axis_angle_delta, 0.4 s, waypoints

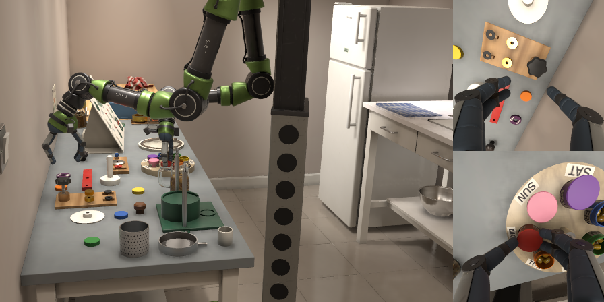R 328 -102 48, 0 -1 -100, 10 -100 1, 32, tips 0 -24 144, 12 25 146, -12 25 146. L 579 221 141, -1 -2 -100, 82 58 -2, 58, tips 0 39 145, 12 -36 147, -12 -37 147. Base. Camera -129 1826 665, 12 -95 -28, -99 -13 3

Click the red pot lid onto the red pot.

right position: 0.0 0.0 0.0; rotation: 0.71 0.70 -0.08 0.2; gripper: 4.1; thumb: 0.0 -0.6 0.0; index: 0.0 0.5 0.0; middle: 0.0 0.5 0.0
left position: 0.1 0.0 0.0; rotation: -0.41 0.91 -0.05 0.1; gripper: 5.8; thumb: 0.0 0.0 0.0; index: 0.0 -0.1 0.0; middle: 0.0 0.0 0.0
base: 0.0 0.0 0.0
